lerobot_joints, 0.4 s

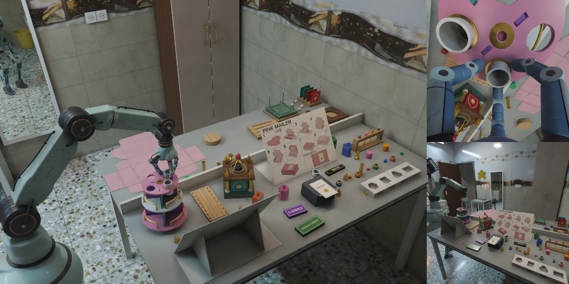R joints 48 38 76 5 65 -80, 395 -430 239, -2 3 -100, 86 51 0, 46, tips 0 -31 147, 27 15 146, -26 15 147. Torso joints 308. Base. Camera -874 -805 1271, 82 11 -56, 10 -99 -4
{"j1.pos": 47.7, "j2.pos": 37.6, "j3.pos": 75.6, "j4.pos": 4.8, "j5.pos": 65.0, "j6.pos": -80.3, "grip.pos": 32, "thumb_x.pos": 0.0, "thumb_y.pos": -30.9, "thumb_z.pos": 147.0, "index_x.pos": 26.8, "index_y.pos": 15.4, "index_z.pos": 146.5, "middle_x.pos": -26.4, "middle_y.pos": 15.2, "middle_z.pos": 146.5, "t1.pos": 308.1, "forward.pos": 0.0, "left.pos": 0.0, "turn_left.pos": 0.0}

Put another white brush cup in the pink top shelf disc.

{"j1.pos": 46.2, "j2.pos": 33.9, "j3.pos": 76.5, "j4.pos": 4.5, "j5.pos": 67.7, "j6.pos": -80.6, "grip.pos": 34, "thumb_x.pos": 0.0, "thumb_y.pos": -32.9, "thumb_z.pos": 146.1, "index_x.pos": 27.6, "index_y.pos": 15.6, "index_z.pos": 146.4, "middle_x.pos": -28.4, "middle_y.pos": 16.1, "middle_z.pos": 146.5, "t1.pos": 308.1, "forward.pos": 0.1, "left.pos": 0.1, "turn_left.pos": 0.0}
